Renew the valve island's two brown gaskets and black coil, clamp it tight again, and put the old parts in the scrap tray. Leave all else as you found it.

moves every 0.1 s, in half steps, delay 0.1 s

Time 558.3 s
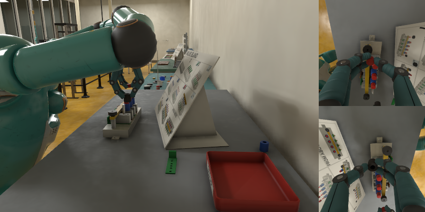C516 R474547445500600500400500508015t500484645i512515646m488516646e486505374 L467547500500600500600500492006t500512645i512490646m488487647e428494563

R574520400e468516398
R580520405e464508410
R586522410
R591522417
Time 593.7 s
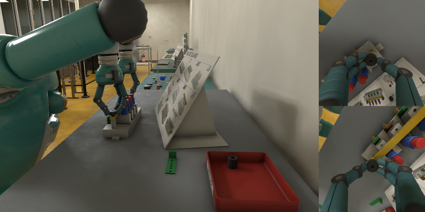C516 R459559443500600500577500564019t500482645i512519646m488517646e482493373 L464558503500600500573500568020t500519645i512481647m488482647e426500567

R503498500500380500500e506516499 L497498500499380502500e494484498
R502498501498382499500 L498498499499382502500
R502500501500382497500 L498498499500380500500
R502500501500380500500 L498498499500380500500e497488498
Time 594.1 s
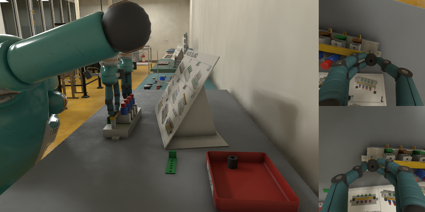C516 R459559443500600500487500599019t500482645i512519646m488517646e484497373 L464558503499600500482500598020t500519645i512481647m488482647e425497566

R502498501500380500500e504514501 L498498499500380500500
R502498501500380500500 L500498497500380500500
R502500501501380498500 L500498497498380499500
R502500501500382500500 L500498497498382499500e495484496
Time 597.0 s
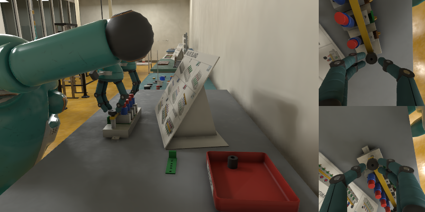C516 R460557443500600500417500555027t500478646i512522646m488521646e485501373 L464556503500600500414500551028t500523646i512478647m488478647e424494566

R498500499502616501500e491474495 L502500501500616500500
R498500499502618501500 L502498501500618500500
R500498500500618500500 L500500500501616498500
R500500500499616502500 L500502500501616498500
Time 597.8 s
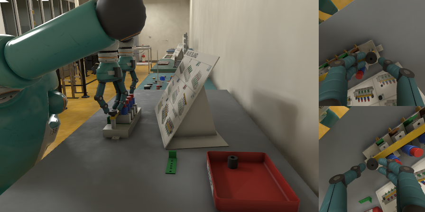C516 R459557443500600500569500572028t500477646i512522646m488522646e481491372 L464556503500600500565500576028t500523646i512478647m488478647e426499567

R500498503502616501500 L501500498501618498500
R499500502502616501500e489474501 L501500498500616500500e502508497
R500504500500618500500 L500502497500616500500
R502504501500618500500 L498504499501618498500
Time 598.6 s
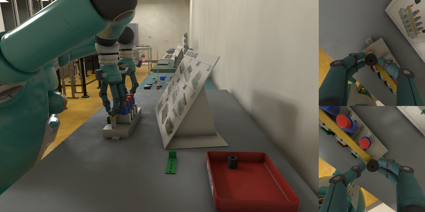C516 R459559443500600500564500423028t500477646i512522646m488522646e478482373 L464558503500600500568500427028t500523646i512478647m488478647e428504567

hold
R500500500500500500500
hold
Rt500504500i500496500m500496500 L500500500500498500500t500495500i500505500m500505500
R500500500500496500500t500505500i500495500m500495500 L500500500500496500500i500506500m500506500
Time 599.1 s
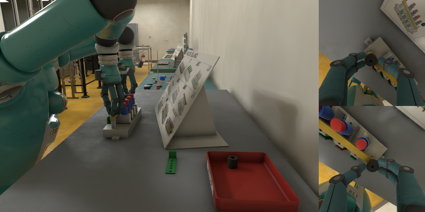C516 R459559443500600500560500420028t500477646i512522646m488522646e478482374 L465558503500600500565500424028t500523646i512478647m488478647e428505567

R500500500500486500500t500505500 L500500500500486500500t500495500m500506500
R500500500500446500500t500501500i500499500m500499500e503506500 L500500500500446500500t500497499i500503499m500503499
R500500500500404500500t500506497i500496498m500496498 L500500500500404500500t500491496i500507497m500508497
R498500499500384500500t500512495i500491497m500491497 L500500500500384500500t500485494i500511496m500512495
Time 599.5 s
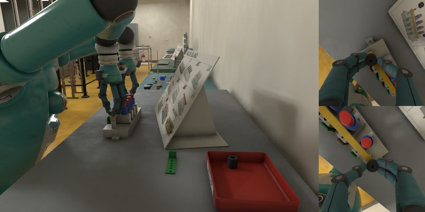C516 R459559443500600500580500440023t500480646i512520647m488520647e478482374 L465558503500600500583500445023t500520646i512481647m488480648e428504567

R500500497500382500500t500512495m500490497e510522497 L502500501500380500500t500483493i500512495m500514495e494486498
R501498498501382498500t500513496i500490497m500489497 L500500500499382502500i500513495
R501498498501380498500t500514494i500489496m500489496 L500498500500380500500
R501500498498380499500t500515494m500488496e508520499 L500498500500380500500i500512496e494486501
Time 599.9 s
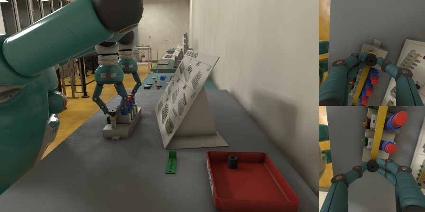C516 R459559443500600500597500524020t500481645i512518646m488518646e480487373 L464558503500600500595500530020t500519645i512482646m488481647e427502567

R501500498498380499500 L500500500500382500500
R501498498500380500500 L500498500498380499500
R503498500500382500500e507520498 L500498500500380500500e496486499
R503498500498382499500 L500500500500382500500
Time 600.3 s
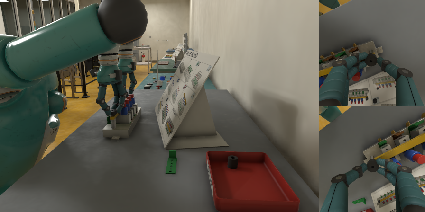C516 R459559443500600500551500586019t500482645i512518646m488518646e482493372 L464558503500600500546500589020t500519645i512482646m488481647e426500567

R502498501498380499500 L500500500500382500500
R502500501500380500500e506518499 L500498500497380500500e494484498
R502498501500382500500 L501498498497380500500
R502498501501382498500 L501498498500380500500
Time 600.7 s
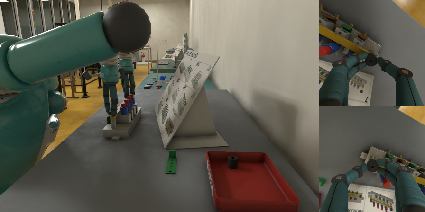C516 R459559443500600500455500589019t500482645i512518646m488518646e484497373 L464558503500600500450500587020t500519645i512482646m488481647e425497567

R502500501500382500500 L501500498500382500500
R502498501498380499500e505516504 L501500498500382500500e498488496
R500498503498380499500 L501498498500380500500
R499498502500380500500 L501498498500380500500
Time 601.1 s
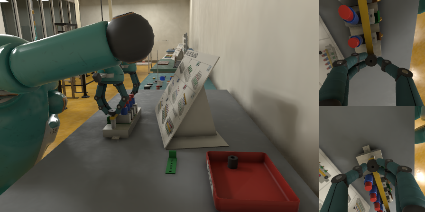C516 R460559443500600500402500521019t500482645i512518646m488518646e485502373 L464558503500600500401500516020t500519645i512483646m488481647e425495566

R499498502500382500500e505518504 L501500498500382500500e498486496
R499500502501380498500 L501500498500380500500
R499500502501380498500 L500498500500380500500
R499498502498380499500e503516505 L500498500500380500500e495484496
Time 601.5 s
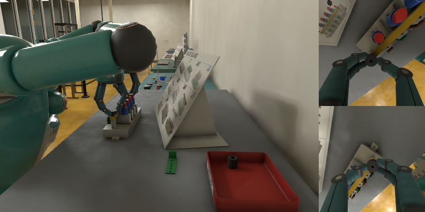C516 R460559443500600500416500446019t500482645i512518646m488518646e486506374 L464558502500600500419500442020t500519645i512483646m488481647e425492565

R499498502498390499500 L501500498500388500500
R500498500501430498500 L500500500500430500500
Lt500486495i500509497m500512496
R500500500500496500500 L500500500498496499500t500488496i500507498m500510497
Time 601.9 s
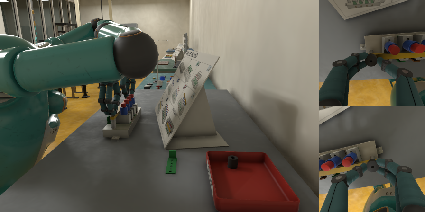C516 R459559444500600500476500403019t500482645i512518646m488518646e487510375 L464558502500600500481500402020t500519645i512483646m488481647e424490564

hold
L500500500500500500500i500508497
Rt500511496i500492498m500491497 Lt500491497i500506498m500508497
R500498500500502500500t500504499i500497499m500497499 L500498500500502500500t500497499i500502499m500503499
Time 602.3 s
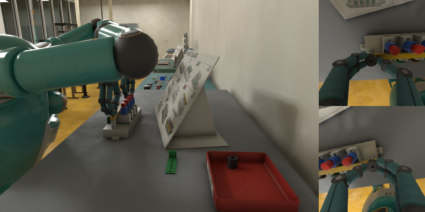C516 R459559444500600500476500403019t500482645i512518646m488518646e487510375 L464558502500600500482500402021t500519645i512482647m488481647e424490564

R500496500500506500500t500499500i500501500m500501500 L500498500500506500500t500501500i500499500m500499500
R500496500500516500500t500498500i500502500m500502500 L500498500500516500500t500502500i500498500m500498500
R500496500500532500500t500498500i500503500m500502500 L500496500500532500500t500503500i500497500m500497500
R501496498500566500500 L497494500500568500500
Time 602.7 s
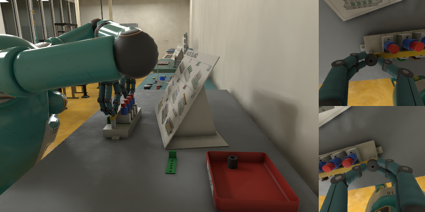C516 R459558444500600500470500405023t500480645i512520646m488520647e487510375 L464557502500600500476500403024t500521646i512480647m488480647e424490564

R501494498500600500500e495474493 L497494500500600500500e499502502
R501492498500614500500 L499494502500614500500
R501492498502616501500i500499500 L499492502500616500500i500499500
R501496498502616501500t500499500e493476492 L499496502500616500500
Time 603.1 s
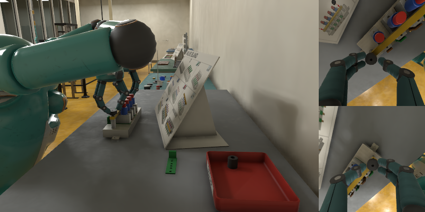C516 R460557443500600500412500452026t500479645i512522646m488521647e486505374 L464556503500600500415500447029t500523646i512478647m488477647e424491565

R500500497499616502500i500501500m500501500 L500498503501616498500
R498500499499616502500i500501500 L500500503501616498500
R500500500502616501500t500499500e494478495 L500502503500616500500e502510501
R500500500502616501500 L502500501500616500500
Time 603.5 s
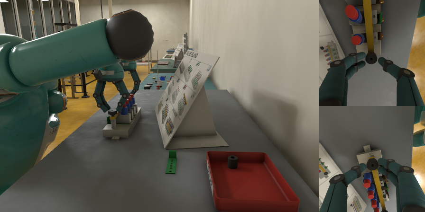C516 R460556443500600500407500536027t500478645i512522646m488522647e485501373 L464555503500600500405500531029t500523646i512478647m488477647e424494566

R498500499500616500500 L500500500500616500500
R498498499500616500500e492474497 L500500500500616500500e504512501
R498500499502616501500 L502500501501616498500
R498500499502616501500 L503500500501616498500e504510501
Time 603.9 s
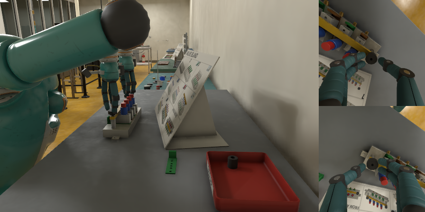C516 R460556443500600500468500595028t500477646i512522646m488522647e483495372 L464555503500600500462500593029t500523646i512478647m488477647e425497567

R498500499499616502500 L503500500500616500500
R499498502500616500500e490474500 L503500500500616500500e506508502
R499500502502618501500 L503500500501618498500
R497500500502616501500 L500500500501616498500
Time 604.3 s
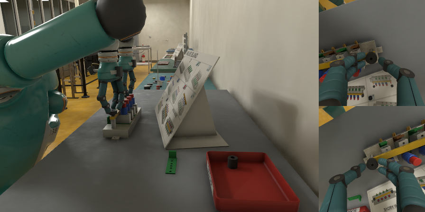C516 R459556443500600500552500586028t500477646i512522646m488522647e481491372 L464555503500600500547500588029t500523646i512478647m488477647e426499567

R499500502502616501500e489474501 L501500498500616500500e504510501
R500500503500616500500 L501500498500616500500
R500500500500618500500 L500500497501618498500
R499502502502616501500e489478504 L500504497501616498500e503510500
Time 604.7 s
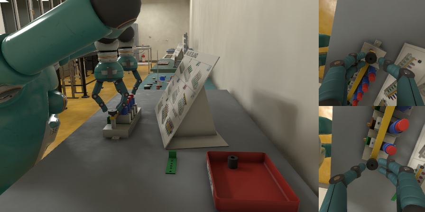C516 R459556443500600500599500515028t500477646i512522646m488522647e479485373 L465555503500600500598500521029t500523646i512478647m488477647e427502567

R499504502502616501500 L500506497500616500500
R502508501502616501500 L500508500500616500500
R502512501500608500500e492482507 L500510500501608498500e502514501
R502508501500568500500e492484507 L500508500501568498500
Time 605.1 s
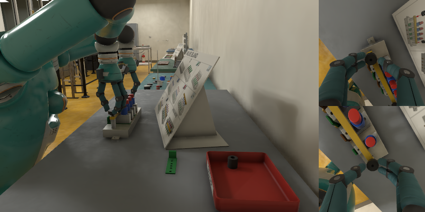C516 R459558443500600500575500434028t500477646i512522646m488522647e477481373 L465557503500600500579500439029t500523646i512478647m488477647e428505567

R500502500500526500500 L498502499500526500500
hold
hold
R500500500500496500500t500504500i500496500m500496500 L500500500500496500500t500495500i500505500m500506500
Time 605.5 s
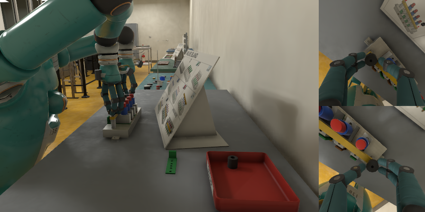C516 R459558443500600500560500420028t500477646i512522646m488522647e476479374 L464558503500600500565500424029t500523646i512478647m488477647e428506567

R500500500500484500500t500505500i500495500m500495500 L500500500500486500500i500506500
R500500500500446500500t500505500m500495500 L500500500500446500500t500495500m500506500
R498500499500406500500t500500499i500495500m500499500 L502500501500404500500t500499500m500501499
R500500497500386500500t500504498i500497499m500496498e511524496 L502500501500386500500t500493497i500504498m500507497e494486501
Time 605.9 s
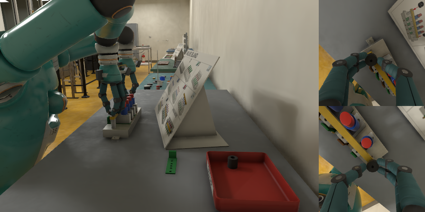C516 R459558443500600500580500440023t500480646i512519647m488520647e477481374 L464557503500600500583500445022t500520646i512481647m488480648e428505567

R500500497500382500500t500511496i500493497m500492497 L502500501499382502500t500487495i500509497m500512496
R500500497498382499500t500517494i500489496m500488496 L500498500500382500500t500486494i500511496m500514495
R500498497498382499500t500517494i500489496m500487496e507516498 L500498500500382500500t500485494i500512496m500514495e496484502
R500498497500382500500i500489496 L500496500498382499500t500484493
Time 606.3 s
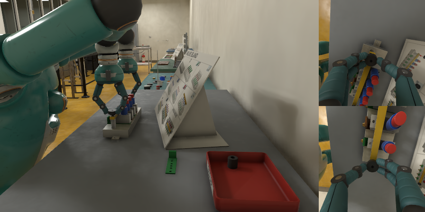C516 R459559443500600500597500523020t500481645i512518646m488519647e480486373 L464558503500600501596500529019t500519645i512483647m488482647e427503567

R501498498500382500500 L500496500500382500500
R501498498500382500500 L500496500500382500500
R501496498500382500500e507518498 L500496500500382500500e494482498
R503496500501382498500 L500496500500382500500
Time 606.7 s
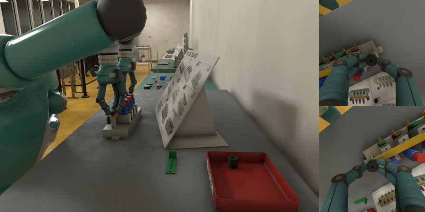C516 R459558443500600500544500590020t500481645i512518646m488519647e482491372 L464558503500600500539500592019t500518645i512483647m488482647e426501567

R503496500500382497500 L498494499500382500500
R503496500498382499500e506514502 L498494499498382499500
R502496501498382499500 L498494499498382499500
R502496501500382500500 L498494499500382500500
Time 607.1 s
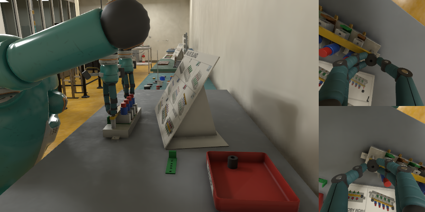C516 R459558443500600500458500591020t500481645i512518646m488519647e483495372 L464557503500600500453500588019t500518645i512483647m488482647e425498567

R502496501500382500500 L500494497499382502500e497482495
R502496501501384498500e503514502 L501494498499382502500
R500496503501382498500 L501494498500382500500
R500496503498382499500 L501496498500382500500
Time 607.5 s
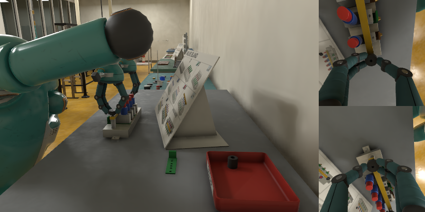C516 R460558443500600500403500526020t500481645i512518646m488519647e485500373 L464557503499600500402499520019t500518645i512483647m488482647e425495566

R500496503498382499500 L501496498500382500500
R499496502501382498500e503514502 L501494498500382500500
R499496502501382498500 L501494498500382500500
R499496502498382499500 L500500500500382500500e497484495
